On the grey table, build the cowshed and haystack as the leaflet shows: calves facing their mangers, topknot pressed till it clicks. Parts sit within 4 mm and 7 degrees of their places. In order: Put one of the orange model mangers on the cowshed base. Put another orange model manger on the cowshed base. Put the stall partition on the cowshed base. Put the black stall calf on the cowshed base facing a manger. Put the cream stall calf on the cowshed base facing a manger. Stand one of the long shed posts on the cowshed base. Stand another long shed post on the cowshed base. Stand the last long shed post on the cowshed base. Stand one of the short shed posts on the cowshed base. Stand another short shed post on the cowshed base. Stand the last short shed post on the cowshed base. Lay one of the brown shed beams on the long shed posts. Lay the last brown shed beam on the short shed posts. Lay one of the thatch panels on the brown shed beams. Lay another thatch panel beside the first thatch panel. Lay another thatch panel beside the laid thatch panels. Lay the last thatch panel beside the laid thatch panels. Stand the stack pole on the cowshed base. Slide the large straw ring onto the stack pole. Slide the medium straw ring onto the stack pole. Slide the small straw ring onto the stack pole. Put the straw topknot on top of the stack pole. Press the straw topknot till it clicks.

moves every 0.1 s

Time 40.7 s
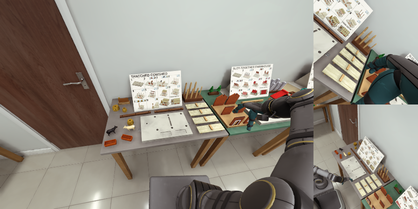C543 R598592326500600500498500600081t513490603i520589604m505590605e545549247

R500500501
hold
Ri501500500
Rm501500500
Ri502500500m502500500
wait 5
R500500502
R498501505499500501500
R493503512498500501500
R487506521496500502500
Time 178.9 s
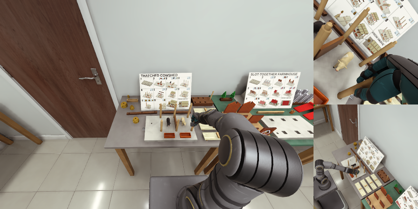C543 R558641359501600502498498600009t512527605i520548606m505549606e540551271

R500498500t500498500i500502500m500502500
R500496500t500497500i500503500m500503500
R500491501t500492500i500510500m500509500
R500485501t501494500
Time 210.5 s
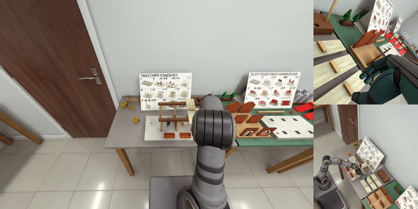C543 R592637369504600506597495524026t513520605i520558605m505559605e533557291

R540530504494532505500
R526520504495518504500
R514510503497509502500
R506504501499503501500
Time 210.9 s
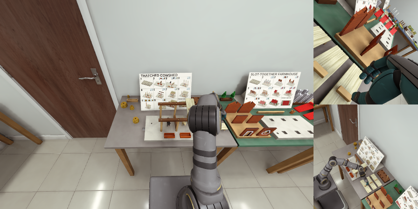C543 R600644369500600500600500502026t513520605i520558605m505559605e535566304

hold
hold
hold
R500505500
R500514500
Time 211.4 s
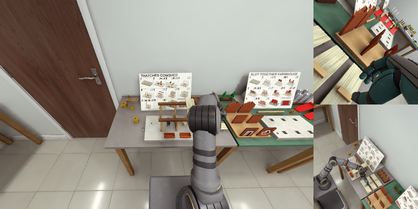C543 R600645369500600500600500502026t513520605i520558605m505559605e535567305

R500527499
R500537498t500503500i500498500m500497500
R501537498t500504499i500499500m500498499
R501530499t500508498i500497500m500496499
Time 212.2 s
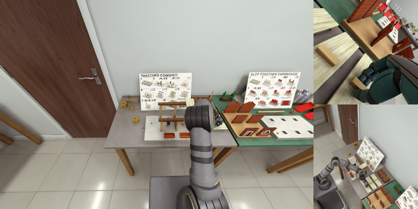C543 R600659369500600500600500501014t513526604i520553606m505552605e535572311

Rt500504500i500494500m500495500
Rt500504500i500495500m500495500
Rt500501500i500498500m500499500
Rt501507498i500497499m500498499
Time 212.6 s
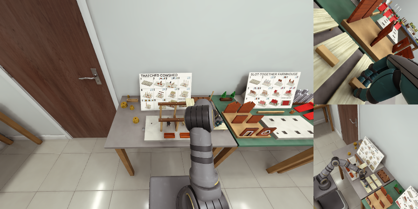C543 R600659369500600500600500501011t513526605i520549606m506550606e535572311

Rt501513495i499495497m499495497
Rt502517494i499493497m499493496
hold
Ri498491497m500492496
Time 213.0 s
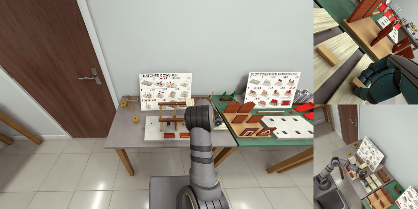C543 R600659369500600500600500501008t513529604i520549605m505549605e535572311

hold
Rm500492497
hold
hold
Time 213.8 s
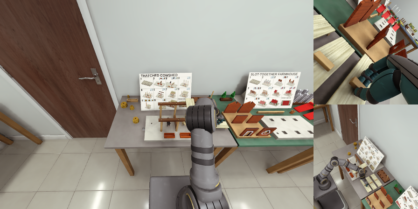C543 R600652369500600500600500501008t513528604i519549605m506549605e535570309

R499432500500499500500
R497426500500497500500
R492423502500491501500
R484425503500484502500
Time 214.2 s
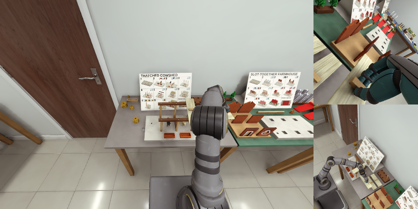C543 R599628369500600500600500507008t513528604i519549605m506549605e535562300

R469432504501473502500
R456441504503463501500
R442454504505454501500
R433466504506449500500
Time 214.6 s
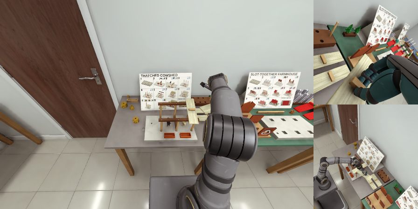C543 R584609371498600503589501546008t513528604i519549605m506549605e537554284

R427479503508446498500
R423489502509445496500
R422500501510446494500
R421509501510447493500
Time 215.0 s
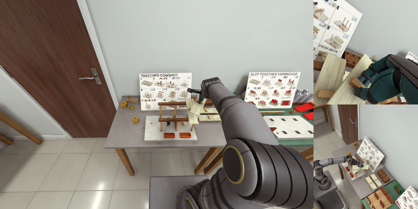C543 R559606372498599512545490589008t513528604i519549605m506549605e540550266

R425518501509451492500
R432524500509457492500
R453526500506471494500
R475526500
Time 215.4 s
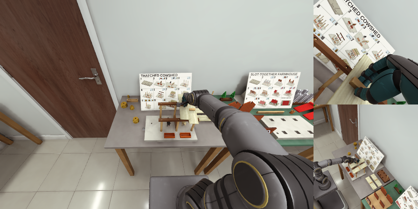C543 R539613372500598520501480598008t513528604i519549605m506549605e543550261

R491519500501494499500
hold
hold
R501501500
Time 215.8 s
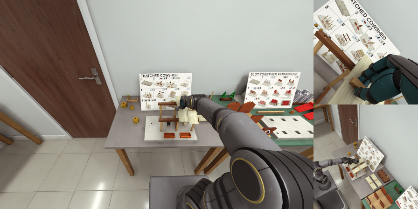C543 R538616372500598521498479598008t513528604i519549605m506549605e543550262

hold
hold
R501503500t501516494i499492497
R502506500501499500500
R502509500
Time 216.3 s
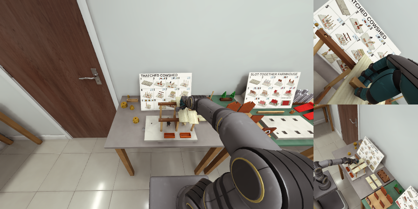C543 R538617372500598521498479598008t513529604i520549605m506549605e543550263

R501510501
R501509501
R500507502
R502505502
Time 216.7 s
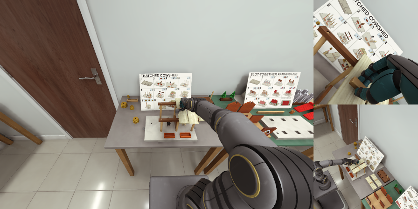C543 R538620372500598522497478598008t513529604i520549605m506549605e542550264

R504503502
R504502501
R504502501
R503502501
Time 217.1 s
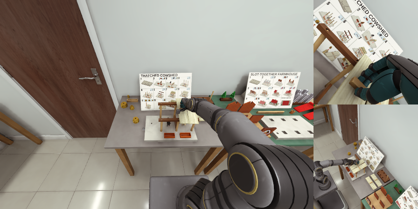C543 R539621372499598522497478598008t513529604i520549605m506549605e542550264

R502502501
hold
hold
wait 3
Rt501511497i499495499m499495498
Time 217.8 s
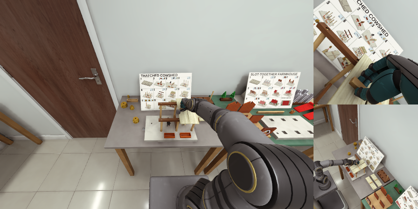C543 R540622372500598522497478598008t513529604i520549605m506549605e542550265

Rt500502500i500499500m500499500
Rt500499500i500501500m500501500
Rt500499500i500501500m500502500
Rt500499499i500502499
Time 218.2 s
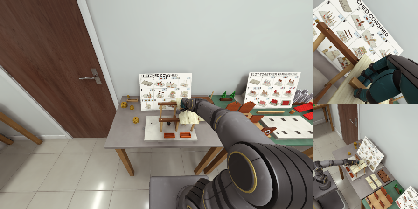C543 R540622372500598522497478598012t513526605i520551606m506551606e542550265

Rt500498500i500503500m500503500
Rt500493500i500507500m500507500
Rt500492500i500508500m500508500
Rt500494500
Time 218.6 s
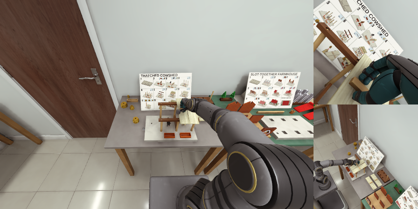C543 R540622372500598522497478598025t512520604i520557605m506558606e542550265

hold
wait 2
R500498500
R501490500
R505482502500504501500
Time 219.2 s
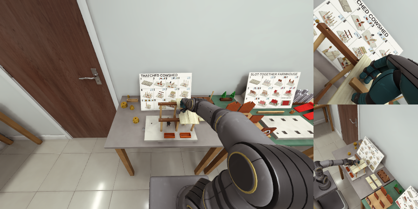C543 R539621372499598521497479598028t512519604i520559605m506560606e542550264

R520475506498514503500
R537475511496527505500t500501500m500499500
R555483517494540507500i500499500
R567494521493549508500
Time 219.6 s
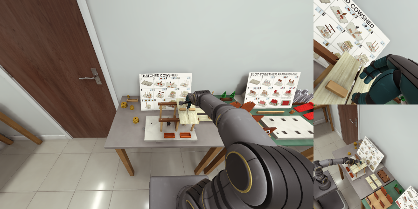C543 R549613375500598518521483596028t512519604i520559605m506559606e540550266

R573506523493554508500
R574516523493555507500t500501500
R573524522493555505500e482523571
R570532521493553504500
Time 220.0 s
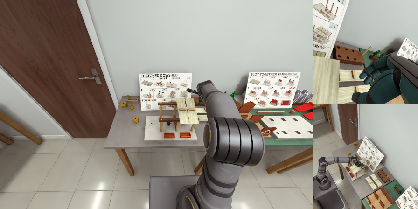C543 R572617382499600509574495568026t512520604i520558605m506559606e536554284

R567539520494550502500
R562545518494546501500
R553552516495540500500
R542553512496532500500
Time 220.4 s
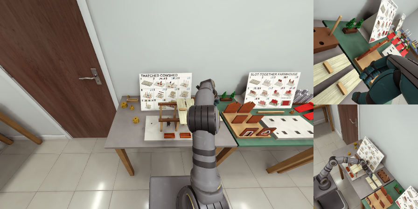C543 R593631387500600502598500520026t513520604i520558605m506559606e535570308

R527546508498521500500
R515534504499511500500
R506519501
hold
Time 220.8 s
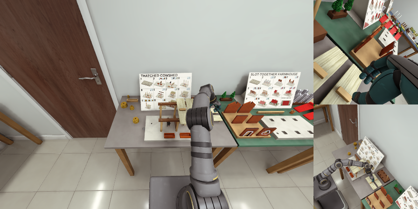C543 R600643389500600500600500502026t513520604i520558605m506559606e539581317

R500502500
hold
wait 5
R500499499
hold
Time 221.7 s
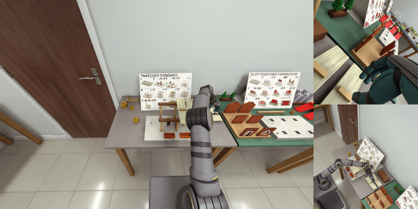C543 R600644389500600500600500502026t513520604i520558605m506559606e539581317

hold
hold
R501506500
R501514499
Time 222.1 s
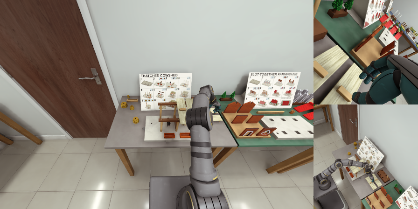C543 R600645389500600500600500502026t513520604i520558605m506559606e539581317

R501528498
R501537497t500502500i500498500m500498500
R501538498t500503500i500499500m500498499
R501530499t501508498i500497499m500495498
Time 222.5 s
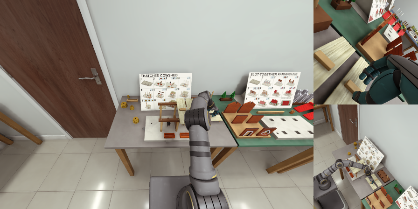C543 R600656388500600500600500502023t513522604i520557605m505557605e538584319

R500518499t500504500i500496500m500495500
Rt500503500
Ri500497501m500497501
Rt500502500i500496500m500495500
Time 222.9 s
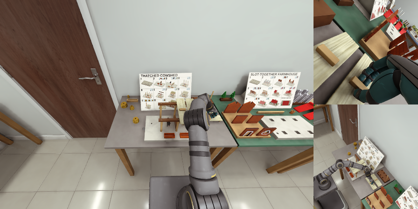C543 R600659388500600500600500502014t513526604i520553605m506552605e538586320

Rt500503500i500495500m500495500
Rt500503500i500495500m500495500
Rt500499500i500495500m500500499
Rt500501500i500499500m500498499
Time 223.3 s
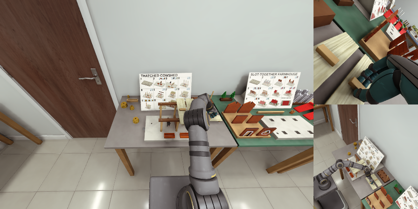C543 R600659388500600500600500502011t513525605i520549606m506549605e538586320

Rt500508498i499497499m500496498
Rt501515495i499495497m499493497
Rt502518494i499493497m499492497
Rt502516494
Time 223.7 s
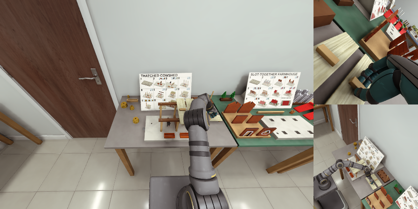C543 R600659388500600500600500502008t513528604i520549605m505548605e538586320

Rm499491497
hold
Rm500491496
hold
hold
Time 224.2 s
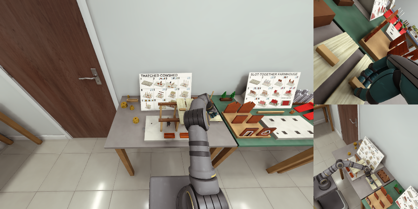C543 R600659388500600500600500502008t513528604i520549605m506548605e538586320

R500492500
R500482500
R501463501
R501446500
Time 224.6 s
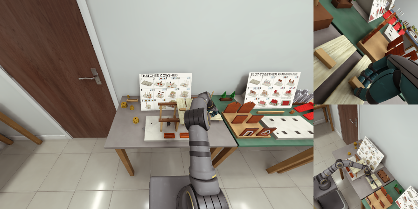C543 R600654388500600500600500502008t514528604i520549605m506548605e538584319

R501432500
R500425500
R500422500
R498422499500499500500
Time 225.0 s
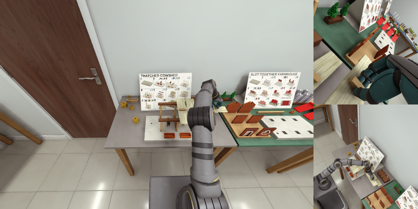C543 R600631389500600500600500502008t514528604i520549605m506548605e540577315

R487427496501493500500
R472436493502484500500
R453454489503472499500
R438474485504463499500
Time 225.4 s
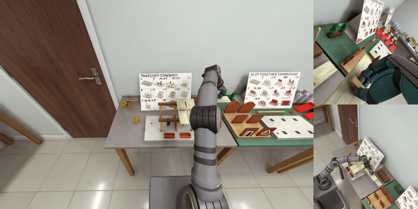C543 R593610387500600502599500516008t514528604i520549605m506548605e537568306

R428489483505457498500
R423496482505455498500
R422498482506454497500
R423499482505454496500
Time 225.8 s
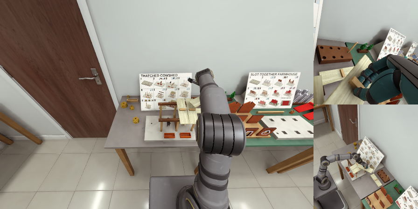C543 R569606382501600509579494561008t514528604i520549605m506548605e534554283

R423498482505454496500
R423498482505454495500
R423498482506454494500
R426501482506456494500
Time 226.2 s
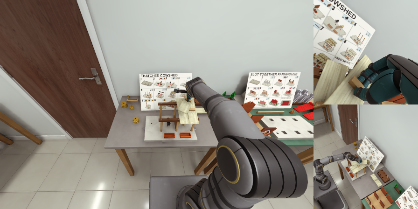C543 R543606376501599515538486592008t514528604i520549605m506548605e539550267

R435512485505461494500
R448524488504469495500
R467530493502480497500
R484529496
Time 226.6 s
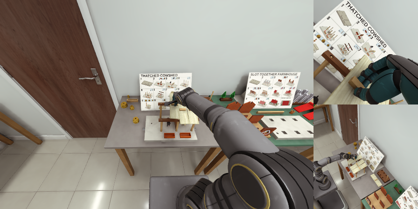C543 R525611372500598521499479598008t514528604i520549605m506548605e542550262

R495519499
R499510500
hold
Rt500516495m498491495
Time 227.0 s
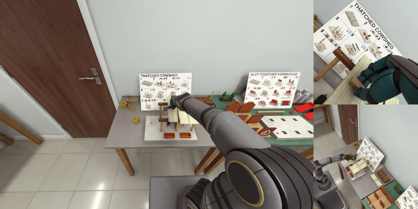C543 R523616371500598521496479598008t514528604i520549605m506548605e541550263

R501500500
hold
R502502500501499499500
R502504500502498498500
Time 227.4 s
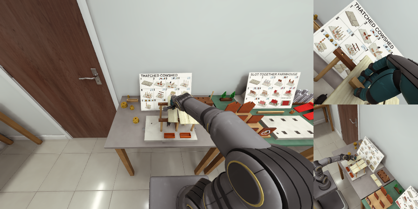C543 R523616371500598521496479598008t513527604i520549605m504547605e541550263

R502507500502498498500
R501509500
R501510501
R501509502
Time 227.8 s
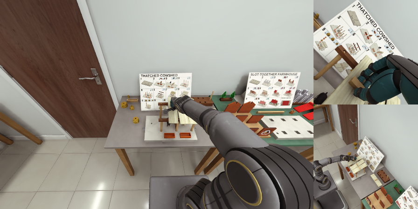C543 R524619371501597523494478597008t513527604i520549605m504547605e541550264

R501507502
R503504502
R504502501
R505502501
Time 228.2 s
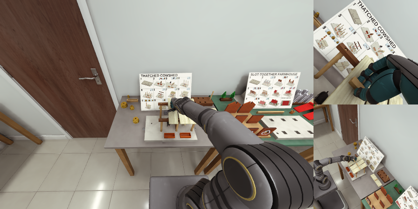C543 R524621372501597523494478597008t513527604i520549605m504547605e540550265

hold
R502502501
hold
hold
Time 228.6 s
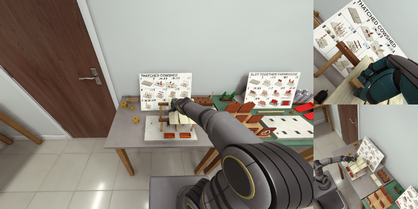C543 R525621372501597522494478597008t513527604i520548605m504547605e540550265

hold
R501500500
hold
Rt499508498i499497499m500496498
Rt500499500i500499500m500499500
Ri500501500m500501500
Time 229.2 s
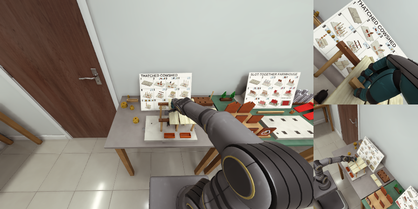C543 R525622372501597522494478597009t513526605i520549605m504548605e540550265

Rt500499500i500502500m500502500
Rt500499500i500503500m500502500
Rt500498500i500503500m500503500
Rt500492500i500508500m500510500
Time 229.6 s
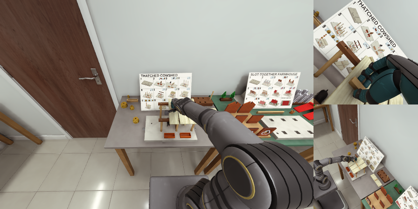C543 R525622372501597522494478597014t513525605i520552605m504550605e540550265

Rt500494500i500508500
Rm501507500
Rm501503500
hold
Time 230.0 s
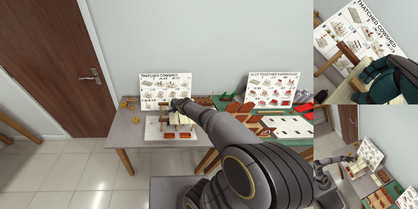C543 R525622372501597523494478597028t513519605i520559605m505559605e540550265

hold
R500495501
R500486501
R500478501
R501473500
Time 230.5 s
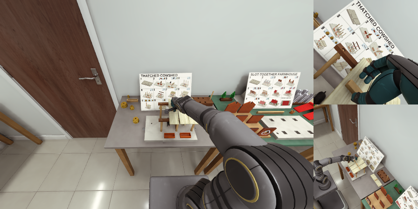C543 R525618372501597523494478597028t513519605i520560605m505560605e541550264

R501476500
hold
hold
hold
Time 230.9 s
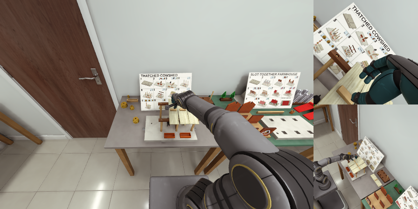C543 R525612372501597522494478597028t513519605i520560605m505560605e542550262

hold
hold
hold
R501500501
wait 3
B502497500
B507487500
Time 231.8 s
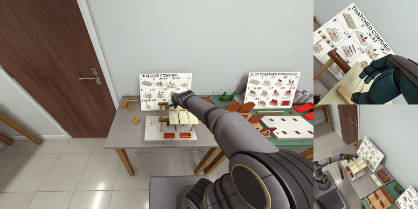C543 R525612372501597523494478597028t513519605i520560605m505560605e543550262

B514474500
R504500503500500500500 B521462500
B526454500
R501500502 B529449500
